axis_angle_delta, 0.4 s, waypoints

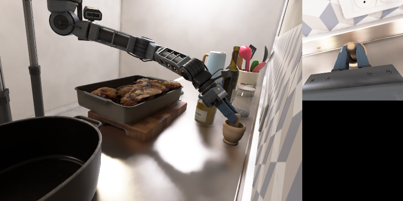R 912 -586 99, 52 -60 -61, -75 -66 1, 23. Camera 448 -1121 360, 27 90 -33, 96 -25 8

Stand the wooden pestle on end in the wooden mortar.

position: 0.0 0.0 -0.3; rotation: 0.59 0.80 0.13 0.2; gripper: 3.6
